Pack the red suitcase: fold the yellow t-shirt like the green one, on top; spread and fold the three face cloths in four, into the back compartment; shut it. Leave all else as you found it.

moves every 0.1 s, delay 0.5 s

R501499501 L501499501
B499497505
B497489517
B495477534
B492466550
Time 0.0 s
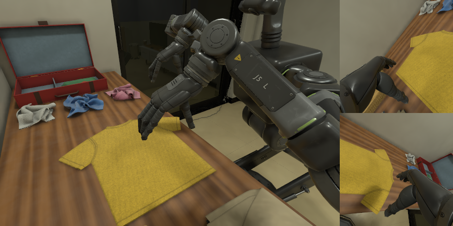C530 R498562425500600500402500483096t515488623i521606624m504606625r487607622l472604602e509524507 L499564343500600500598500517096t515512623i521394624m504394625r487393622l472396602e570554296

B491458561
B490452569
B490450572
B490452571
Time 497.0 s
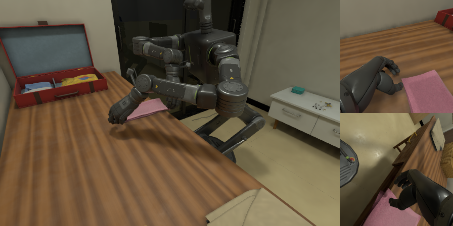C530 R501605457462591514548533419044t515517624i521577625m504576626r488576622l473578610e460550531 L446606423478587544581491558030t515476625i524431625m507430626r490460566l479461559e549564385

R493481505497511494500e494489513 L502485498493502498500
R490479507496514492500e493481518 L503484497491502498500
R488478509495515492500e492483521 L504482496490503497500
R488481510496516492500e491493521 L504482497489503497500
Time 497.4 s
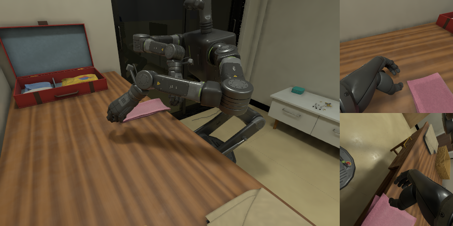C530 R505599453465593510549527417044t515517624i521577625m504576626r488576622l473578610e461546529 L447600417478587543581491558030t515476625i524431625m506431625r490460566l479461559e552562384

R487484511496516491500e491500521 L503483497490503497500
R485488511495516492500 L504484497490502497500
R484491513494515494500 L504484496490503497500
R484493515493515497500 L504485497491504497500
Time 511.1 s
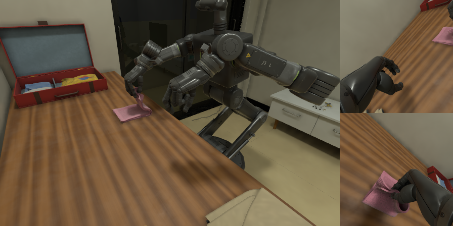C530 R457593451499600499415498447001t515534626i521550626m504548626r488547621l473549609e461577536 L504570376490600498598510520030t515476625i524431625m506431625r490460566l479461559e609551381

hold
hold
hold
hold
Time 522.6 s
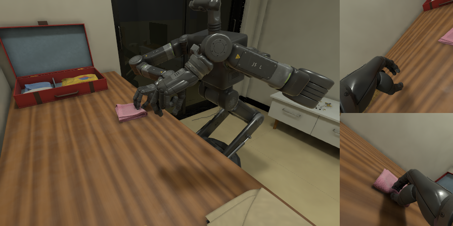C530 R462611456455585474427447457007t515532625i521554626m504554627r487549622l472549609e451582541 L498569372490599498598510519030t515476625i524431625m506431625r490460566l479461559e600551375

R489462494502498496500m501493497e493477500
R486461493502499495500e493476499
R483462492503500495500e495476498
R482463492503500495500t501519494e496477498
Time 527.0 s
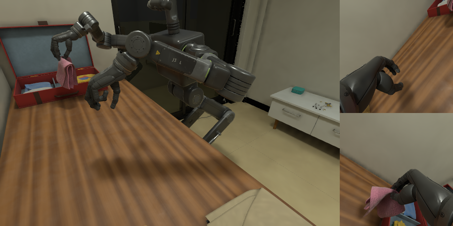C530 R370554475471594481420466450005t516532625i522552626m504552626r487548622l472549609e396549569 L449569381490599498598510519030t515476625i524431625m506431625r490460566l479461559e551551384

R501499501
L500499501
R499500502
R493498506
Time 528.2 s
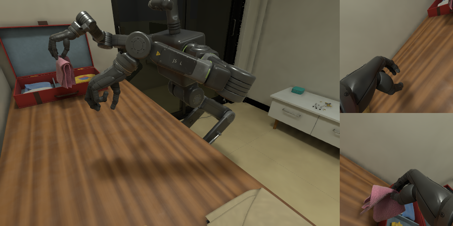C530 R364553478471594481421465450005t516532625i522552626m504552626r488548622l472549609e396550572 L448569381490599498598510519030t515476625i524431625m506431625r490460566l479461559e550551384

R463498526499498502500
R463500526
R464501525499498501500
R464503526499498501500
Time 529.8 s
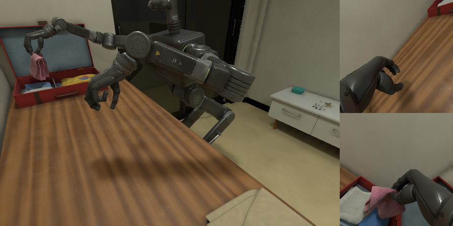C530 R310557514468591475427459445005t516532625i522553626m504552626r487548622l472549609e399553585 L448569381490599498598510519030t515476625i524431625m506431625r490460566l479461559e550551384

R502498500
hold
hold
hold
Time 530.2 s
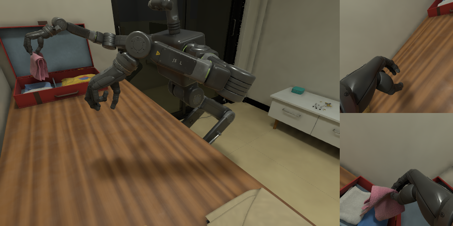C530 R310557514468591475428459444005t516533625i522553626m504552626r488548622l472549609e399553585 L448569381490599498598510519030t515476625i524431625m506431625r490460566l479461559e550551384

hold
hold
hold
hold
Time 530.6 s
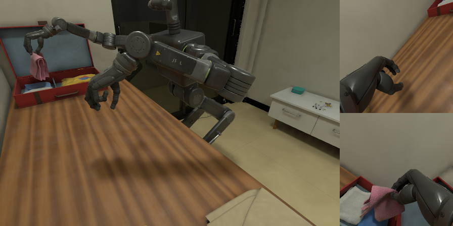C530 R310556514468591475428459444005t516533625i522553626m504552626r488548622l472549609e399553585 L448569381490599498598510519030t515476625i524431625m506431625r490460566l479461559e550551384

hold
hold
R499502500498501502500
R496505499497501505500
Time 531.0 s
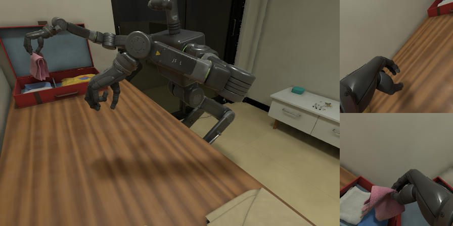C530 R310556514468591475428459444005t516533625i522553626m504552626r487548622l472549609e399553585 L448569381490599498598510519030t515476625i524431625m506431625r490460566l479461559e550551384

R493510499495502508500
R491511500493502510500
R491514500492502510500
R491513499492502511500
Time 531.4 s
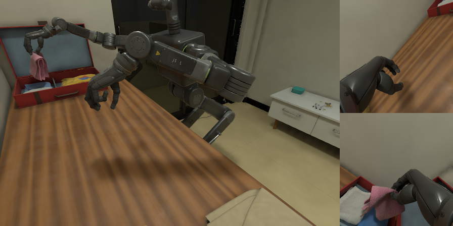C530 R310556514468591475428459444005t516533625i522553626m504552626r487548622l472549609e399553585 L448569381490599498598510519030t515476625i524431625m506431625r490460566l479461559e550551384

R491514498493503511500
R490514499493503511500
R490514499492502511500
R490514498492502511500
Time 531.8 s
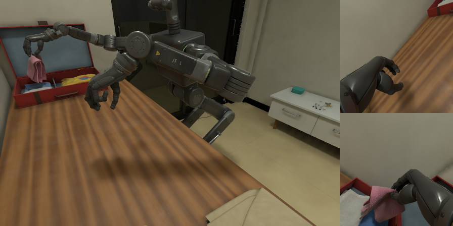C530 R307560513459586471431449449005t516533625i522553626m504552626r487548622l472549609e400557587 L448569381490599498598510519030t515476625i524431625m506431625r490460566l479461559e550551384

R490514498492502511500
R491513498493503510500
R493511499494502508500t501519494
R495508499496502506500
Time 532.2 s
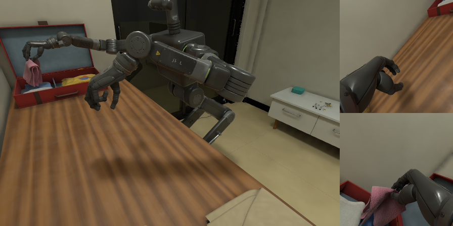C530 R303565512446576464437435457004t516533625i522553626m504553627r487548622l472549609e402564589 L448569381490599498598510519030t515476625i524431625m506431625r490460566l479461559e550551384

R497503501498501504500
hold
hold
hold
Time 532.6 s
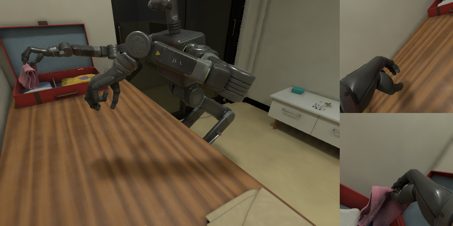C530 R298571511435564458447423466004t515534625i522553626m504553627r487548622l472549609e403573587 L448569381490599498598510519030t515476625i524431625m506431625r490460566l479461559e550551384

hold
hold
hold
hold
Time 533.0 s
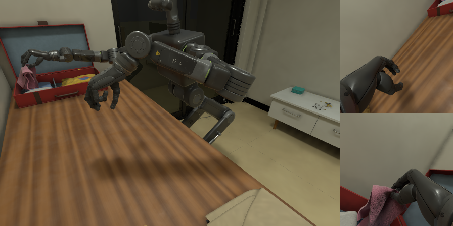C530 R296573511431558457451419469004t515534625i522553627m504553627r487548622l472549609e404578585 L448569381490599498598510519030t515476625i524431625m506431625r490460566l479461559e550551384

R498496499
R494495498
R489494496
R486495495
R484497494
R484500495
R488501497
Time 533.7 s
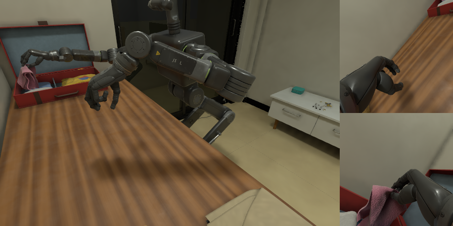C530 R296573511431558457450419469004t515534625i522553627m504553627r487548622l472549609e403578584 L448569381490599498598510519030t515476625i524431625m506431625r490460566l479461559e550551384

R492501498
R498503501
R503505503
R508508505
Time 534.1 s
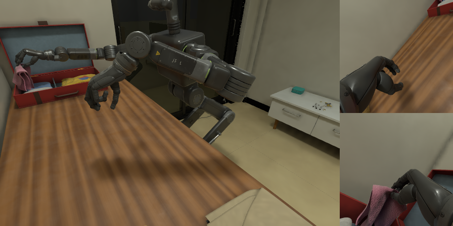C530 R290572509431558457450419469004t515534625i522553627m504553627r487548622l472549609e400572580 L448569381490599498598510519030t515476625i524431625m506431625r490460566l479461559e550551384

R510509506
R511508507501500499500
R512508507501500498500
R512507507502500497500
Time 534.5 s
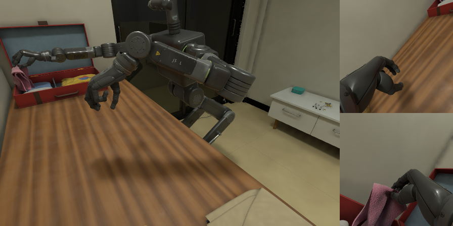C530 R286573508431558457451419469004t515534625i522553627m504553627r487548622l472549609e398566576 L448569381490599498598510519030t515476625i524431625m506431625r490460566l479461559e550551384

R512508508502500496500
R512505508502500496500
R513505507502500496500
R511504506
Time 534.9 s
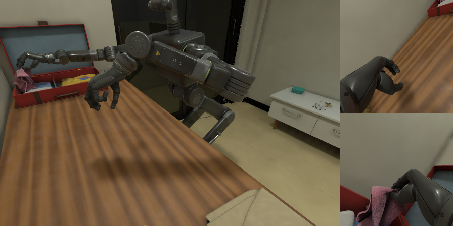C530 R290577510431559458450419469004t515534625i522553627m504553627r487548622l472549609e400573580 L448569381490599498598510519030t515476625i524431625m506431625r490460566l479461559e550551384

R508503504501500498500
R504501502
hold
hold
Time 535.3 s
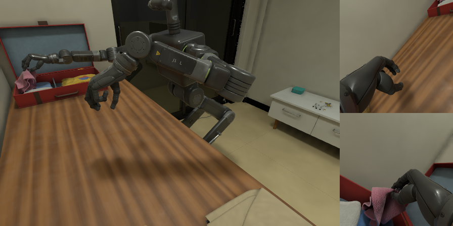C530 R295580513434564459446423467004t515534625i522553626m504553627r487548622l472549609e403576585 L448569381490599498598510519030t515476625i524431625m506431625r490460566l479461559e550551384

hold
hold
hold
hold
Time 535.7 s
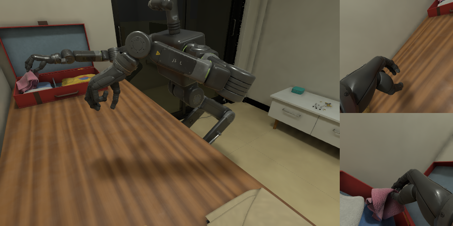C530 R297582514436566460444425466004t515534625i522553626m504553627r487548622l472549609e404577588 L448569381490599498598510519030t515476625i524431625m506431625r490460566l479461559e550551384

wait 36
R502499501
R504500502501500499500
R506502504502500498500
R509505506503500496500
R512508507503500495500
R512509508503500494500
R512509507504500494500i498487495m500492496
R511509506504500494500
R511510506504500493500
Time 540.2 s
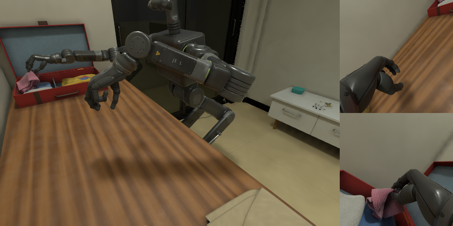C530 R298582515437567461443426465004t515534625i522553626m504553627r487548622l472549609e404577589 L448569381490599498598510519030t515476625i524431625m506431625r490460566l479461559e550551384

R510512506504500493500e501491507
R509511506504500494500
R507509504503499495500
R505507503503500496500
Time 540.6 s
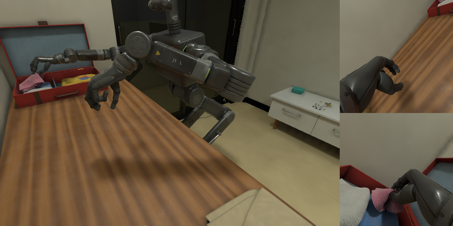C530 R302586518442573464438432462004t515533625i522553626m504553627r487548622l472549609e406576593 L448569381490599498598510519030t515476625i524431625m506431625r490460566l479461559e550551384

hold
R502500500
hold
hold
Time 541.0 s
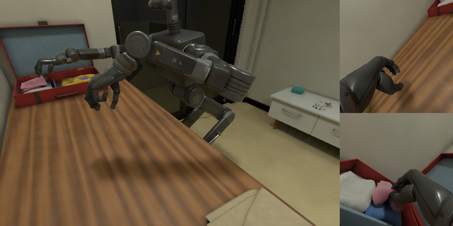C530 R306591520449580468432440458004t515533625i522552626m503552626r487548622l472549609e407573596 L448569381490599498598510519030t515476625i524431625m506431625r490460566l479461559e550551384

hold
hold
R501495500498499501500
R501492499496499502500
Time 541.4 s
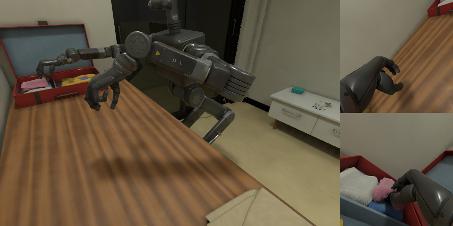C530 R307593521452582471430443457004t515533625i522552626m503552626r487548622l472549609e407572597 L448569381490599498598510519030t515476625i524431625m506431625r490460566l479461559e550551384

R501488498493499504500
R502486496491499505500
R502485496491499505500
R502484496491499505500
R502485496491499505500
R501485496491499505500t502520493
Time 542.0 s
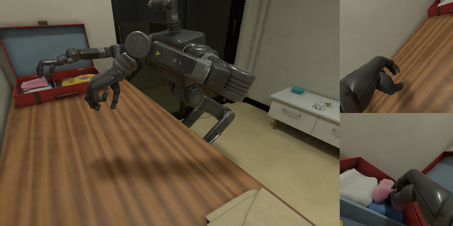C530 R307593521451582469431442457004t515533625i522552626m503552626r487548622l472549609e407572597 L448569381490599498598510519030t515476625i524431625m506431625r490460566l479461559e550551384

R501488497492499505500
R501491498494499504500
hold
hold
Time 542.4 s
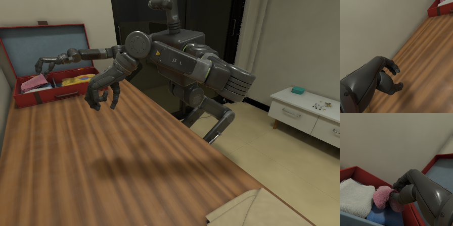C530 R308588519447575460435434463004t515533625i522552626m503552626r487548622l472549609e408575598 L448569381490599498598510519030t515476625i524431625m506431625r490460566l479461559e550551384

hold
hold
hold
R501498500
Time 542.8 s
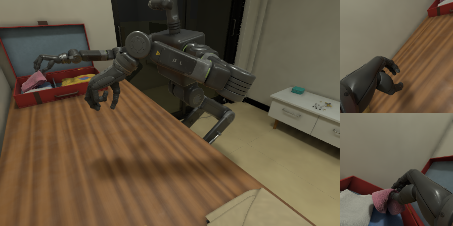C530 R308582517443565450440425471004t515533625i523553626m503552627r487548622l472549609e409578598 L448569381490599498598510519030t515476625i524431625m506431625r490460566l479461559e550551384

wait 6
R500493500500501501500
R499487499
R498479497500502502500
R498475495501502503500
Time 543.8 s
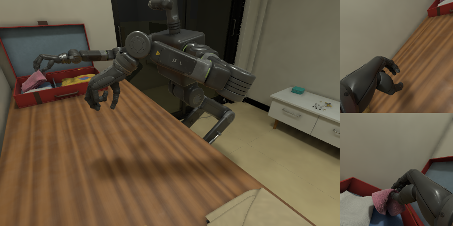C530 R308582517442564450441425471004t515533625i523553626m503552627r487548622l472549609e409578597 L448569381490599498598510519030t515476625i524431625m506431625r490460566l479461559e550551384

R497473492501503504500
R496474490501503504500
R494477486501504504500
R493480483501504505500
R493487478502505505500
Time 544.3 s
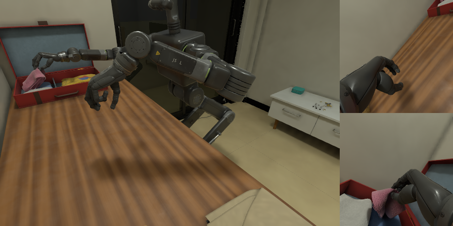C530 R307578516441564451441424472004t515533625i523553626m503552627r487548622l472549609e409578596 L448569381490599498598510519030t515476625i524431625m506431625r490460566l479461559e550551384

R493492476502505504500
R494495474502505503500i497487495
R494497474502505503500
R494501475502504503500
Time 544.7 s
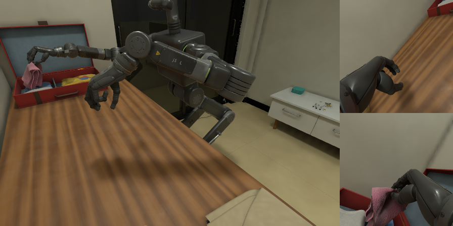C530 R305568512436562454444422473004t515534625i523553626m503553627r487548622l472549609e406578591 L448569381490599498598510519030t515476625i524431625m506431625r490460566l479461559e550551384

R493504478501503502500i499486495
R494507485
R496508491
R498505498500500501500
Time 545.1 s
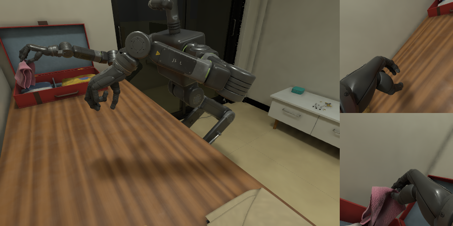C530 R301564503430559460447420474004t515534625i522553626m503553627r487548622l472549609e403581578 L448569381490599498598510519030t515476625i524431625m506431625r490460566l479461559e550551384

R500502500
hold
hold
hold
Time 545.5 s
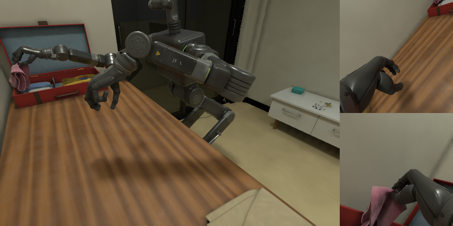C530 R298566494427558464447419475004t514533625i521553626m503553627r487548622l472549609e402584567 L448569381490599498598510519030t515476625i524431625m506431625r490460566l479461559e550551384

hold
hold
R500498502
hold
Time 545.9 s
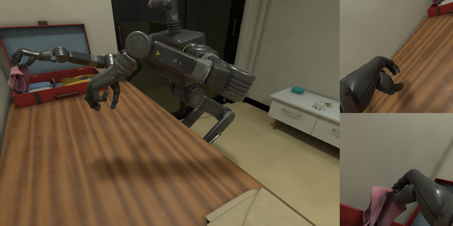C530 R298568493427558464448418475004t514533625i521552626m503553627r487548622l472549609e402584565 L448569381490599498598510519030t515476625i524431625m506431625r490460566l479461559e550551384

hold
hold
hold
hold
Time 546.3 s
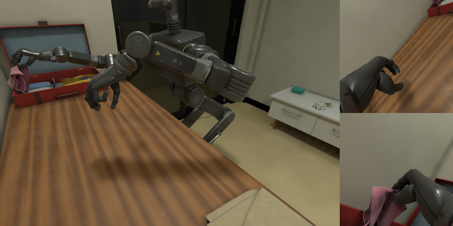C530 R298568493427558464448418475004t514533625i521552626m503553627r487548622l472549609e402584565 L448569381490599498598510519030t515476625i524431625m506431625r490460566l479461559e550551384

hold
hold
hold
hold
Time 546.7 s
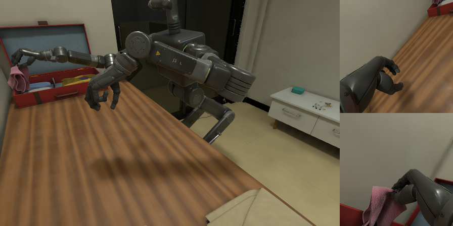C530 R297568494427558464448418475004t514533625i521552626m503553627r487548622l472549609e402584565 L448569381490599498598510519030t515476625i524431625m506431625r490460566l479461559e550551384

Re498497502
Re496491507
Re495485511
Re494482512
Re494481512
Re495481510
Re495480509
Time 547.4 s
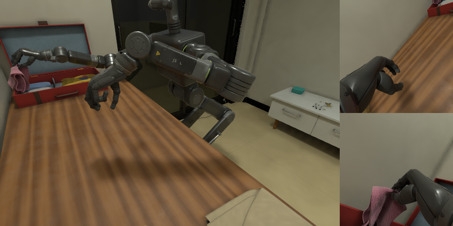C530 R297568494427558464448419475004t514533625i521552626m503553627r487548622l472549609e402584566 L448569381490599498598510519030t515476625i524431625m506431625r490460566l479461559e550551384

Re496479508
Re496479507
Re496479505
Re496480504
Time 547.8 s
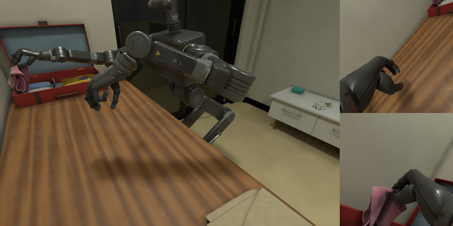C530 R297568494427558464448418475004t514533625i521552626m503553627r487548622l472549609e400578571 L448569381490599498598510519030t515476625i524431625m506431625r490460566l479461559e550551384

Re497479504
hold
hold
Re499496499
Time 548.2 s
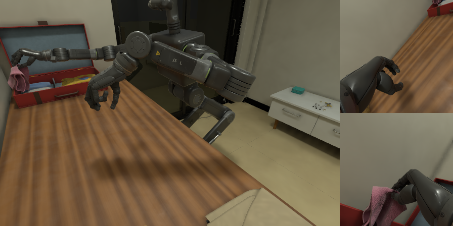C530 R297568494427558464448418475004t514533625i521552626m503553627r487548622l472549609e399570574 L448569381490599498598510519030t515476625i524431625m506431625r490460566l479461559e550551384

hold
hold
hold
hold
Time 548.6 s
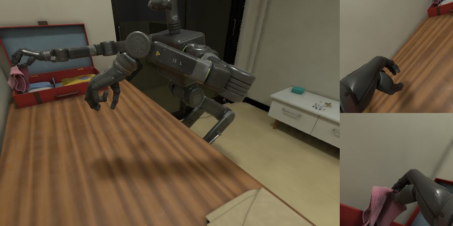C530 R297568494427558464448418475004t514533625i521552626m503553627r487548622l472549609e398562576 L448569381490599498598510519030t515476625i524431625m506431625r490460566l479461559e550551384

hold
hold
hold
R502502501
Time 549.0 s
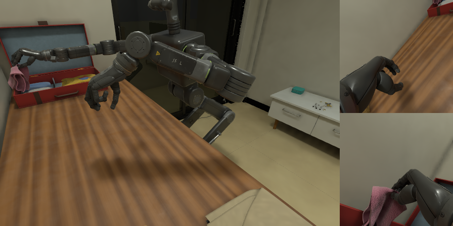C530 R297568494427558464448419475004t514533625i521552626m503553627r487548622l472549609e397561577 L448569381490599498598510519030t515476625i524431625m506431625r490460566l479461559e550551384

R503506502
R504510503
R504512504
R504512506
R503511509
R501508512
R499507515
